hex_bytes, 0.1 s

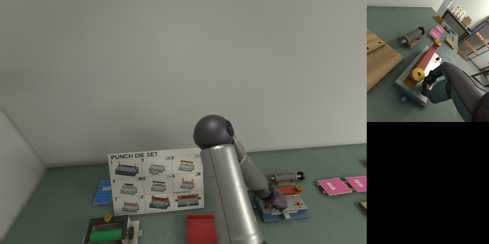R 391 785 398, 0 100 0, 98 0 18, 4, tips 14 36 124, 23 52 125, 6 58 125, -10 43 56, -22 42 51. Base. Camera 846, 0 61 79, 100 0 0

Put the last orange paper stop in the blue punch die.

8007FF7FA800800800F7B8007D280780681680680082E80D800800800800800800800800800
